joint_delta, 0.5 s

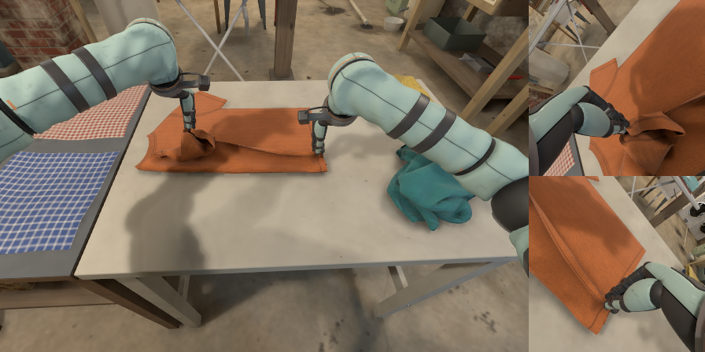R joints 76 47 -45 93 90 -110 87, 614 -153 45, -22 0 -98, 98 0 -22, 0, tips 14 35 106, 19 46 107, 4 33 101. L joints 95 45 -65 72 97 -93 76, 677 138 71, -22 0 -97, -97 -1 22, 0, tips 11 -38 104, 18 -39 105, 3 -42 106. Torso joints 140. Base. Head -3 35. Camera 221 -5 440, 63 -4 -78, -5 -100 1

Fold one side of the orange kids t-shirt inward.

R503486497463506504479500t505542474i496469482m500495496 L487456501415487525442500t507463475i496524485m502515490 B500500500
